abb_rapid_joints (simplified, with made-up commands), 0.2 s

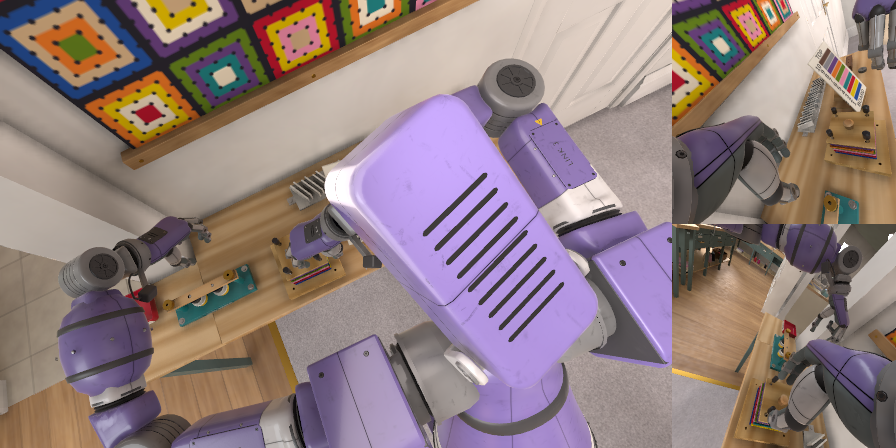R joints 121 8 -82 117 75 -66 40, 323 180 258, 1 1 -100, 28 96 1, 46, tips 15 16 124, 24 77 126, 6 77 125, -10 40 66. L joints 99 86 -61 93 113 -74 -41, 460 414 252, 0 0 -100, -69 72 0, 39, tips 15 -19 125, 23 -74 125, 6 -74 125, -10 -40 66. Torso joints 426. Base. Camera 108 123 926, 37 0 -93, -40 -90 -16
T_ROB_R: MoveAbsJ [121.4,7.6,-82.0,116.8,75.0,-65.6,39.9], v10, fine, tool0;
T_ROB_R: g_MoveTo 46.3;
T_ROB_R: Set_thumb [14.7,16.1,124.4];
T_ROB_R: Set_index [23.7,77.3,125.5];
T_ROB_R: Set_middle [6.3,77.5,125.0];
T_ROB_R: Set_ring [-10.2,40.0,66.0];
T_ROB_L: MoveAbsJ [98.8,85.8,-60.6,92.5,113.1,-73.5,-40.8], v10, fine, tool0;
T_ROB_L: g_MoveTo 39.5;
T_ROB_L: Set_thumb [15.1,-19.5,124.6];
T_ROB_L: Set_index [23.3,-73.7,124.9];
T_ROB_L: Set_middle [6.1,-74.2,125.3];
T_ROB_L: Set_ring [-9.8,-40.5,66.0];
Set_torso [426.1];
Set_base [0.0,0.0,0.0];

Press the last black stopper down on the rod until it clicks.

T_ROB_R: MoveAbsJ [122.5,10.5,-79.8,120.7,77.6,-67.3,40.7], v150, fine, tool0;
T_ROB_R: g_MoveTo 46.1;
T_ROB_R: Set_thumb [14.8,16.2,124.4];
T_ROB_R: Set_index [24.2,77.2,125.6];
T_ROB_R: Set_middle [6.3,77.6,125.0];
T_ROB_R: Set_ring [-10.3,40.3,65.6];
T_ROB_L: MoveAbsJ [98.8,85.8,-60.6,92.4,113.0,-73.6,-40.8], v10, fine, tool0;
T_ROB_L: g_MoveTo 39.3;
T_ROB_L: Set_thumb [14.5,-19.7,123.8];
T_ROB_L: Set_middle [6.0,-74.3,125.3];
T_ROB_L: Set_ring [-9.9,-40.5,66.1];
Set_base [0.0,-0.1,0.0];
